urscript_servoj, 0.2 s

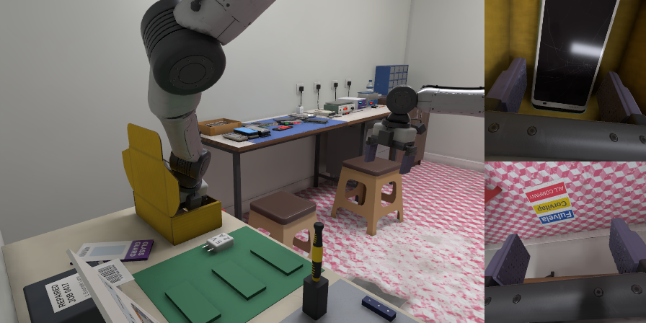R joints 24 16 -52 89 31 -86 118, 440 -66 122, 4 10 -99, -93 -35 -7, 94. L joints 36 47 -79 57 48 -31 -122, 497 492 27, 34 15 -93, 41 -91 0, 82. Torso joints 583. Base. Camera -277 540 403, 92 -25 -30, -27 -96 -2
servoj([0.4161, 0.2868, -0.9037, 1.5509, 0.5331, -1.4997, 2.0515]) # right
rq_move(0) # right
servoj([0.6336, 0.8254, -1.3835, 0.9998, 0.8318, -0.5409, -2.1311]) # left
rq_move(32) # left
set_torso([0.583])
set_base([0.000, 0.000, 0.0000])

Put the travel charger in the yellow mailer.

servoj([0.4165, 0.2855, -0.9040, 1.5497, 0.5329, -1.4993, 2.0517]) # right
servoj([0.6476, 0.8888, -1.3739, 1.1149, 0.8065, -0.5985, -2.0916]) # left
set_base([0.000, 0.000, -0.0002])
